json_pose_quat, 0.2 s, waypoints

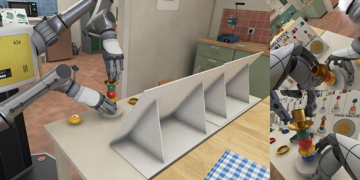R 559 128 41, 2 65 -76, 100 0 3, 77, tips 11 4 134, 26 98 136, 6 98 135, -11 43 72. L 572 156 179, 0 2 -100, -86 51 1, 34, tips 14 -26 134, 26 -76 136, 7 -76 136, -11 -44 71. Base. Camera 1055 -493 473, -45 80 -40, 86 51 5
{"right": {"position": [0.559, 0.128, 0.041], "rotation": [0.233, -0.659, -0.669, -0.253], "gripper": 0.077, "thumb": [0.011, 0.004, 0.134], "index": [0.026, 0.098, 0.136], "middle": [0.006, 0.098, 0.135], "ring": [-0.011, 0.043, 0.072]}, "left": {"position": [0.572, 0.156, 0.179], "rotation": [0.004, -0.495, 0.869, 0.009], "gripper": 0.034, "thumb": [0.014, -0.026, 0.134], "index": [0.026, -0.076, 0.136], "middle": [0.007, -0.076, 0.136], "ring": [-0.011, -0.044, 0.071]}, "base": [0.000, 0.000, 0.000]}

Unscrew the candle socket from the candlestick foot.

{"right": {"position": [0.557, 0.128, 0.034], "rotation": [0.242, -0.664, -0.665, -0.242], "index": [0.025, 0.098, 0.136], "middle": [0.002, 0.095, 0.136], "ring": [-0.010, 0.043, 0.071]}, "left": {"position": [0.574, 0.155, 0.179], "rotation": [0.001, -0.344, 0.939, 0.003], "thumb": [0.014, -0.025, 0.134], "middle": [0.007, -0.077, 0.136], "ring": [-0.011, -0.043, 0.070]}}
